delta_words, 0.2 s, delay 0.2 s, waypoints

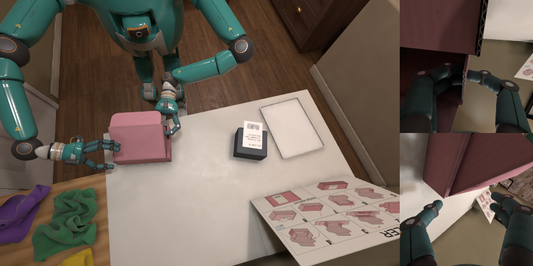R -321 644 150, 85 52 1, 45 -74 50, 90, tips 0 -54 146, 12 53 146, -12 53 147. L -137 642 233, -6 15 -99, 100 4 -5, 0, tips 0 8 128, 12 -8 129, -12 -8 130. Base. Camera 751, 0 93 36, 100 0 0

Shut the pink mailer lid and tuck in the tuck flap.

R right 33 down 4 away 5 tipaway 0 open 1i500500500m500500500 L left 1 down 1 tipaway 1t500492494i500506495m500505498 B501500500
